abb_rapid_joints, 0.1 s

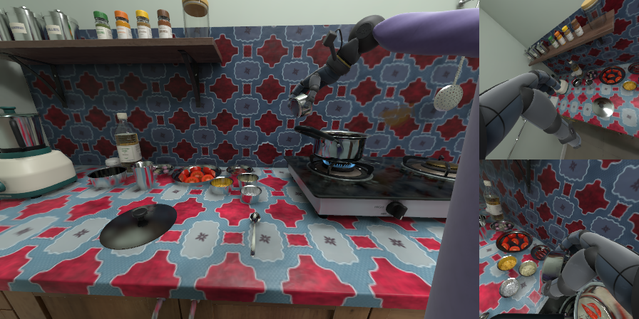R joints 80 95 -59 97 91 -59 42, 482 -552 308, 22 38 -90, 87 -49 1, 58, tips 17 2 106, 26 75 106, 7 75 106. L joints 156 -23 -88 15 100 -105 40, 440 -68 652, 5 0 -100, -100 0 -5, 83, tips 17 11 104, 26 -92 107, 7 -92 107. Torso joints 324. Camera 226 -66 291, 70 -65 -30, -68 -73 0
T_ROB_R: MoveAbsJ [80.0,94.9,-59.5,97.3,91.0,-59.2,41.7], vmax, fine, tool0;
T_ROB_R: g_MoveTo 57.7;
T_ROB_R: Set_thumb [17.2,2.1,105.6];
T_ROB_R: Set_index [26.3,75.4,106.4];
T_ROB_R: Set_middle [7.2,75.4,106.4];
T_ROB_L: MoveAbsJ [155.7,-23.1,-88.0,14.8,99.9,-105.3,39.5], vmax, fine, tool0;
T_ROB_L: g_MoveTo 82.6;
T_ROB_L: Set_thumb [16.8,10.8,104.2];
T_ROB_L: Set_index [26.3,-91.8,106.6];
T_ROB_L: Set_middle [7.2,-91.8,106.6];
Set_torso [324.4];

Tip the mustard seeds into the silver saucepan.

T_ROB_R: MoveAbsJ [81.4,86.5,-56.2,97.3,82.5,-68.4,41.3], vmax, fine, tool0;
T_ROB_R: g_MoveTo 42.5;
T_ROB_R: Set_thumb [16.7,20.2,105.5];
T_ROB_R: Set_index [26.3,62.7,104.4];
T_ROB_R: Set_middle [7.2,68.7,105.4];
T_ROB_L: MoveAbsJ [155.7,-23.0,-88.0,14.9,100.0,-105.3,39.6], vmax, fine, tool0;
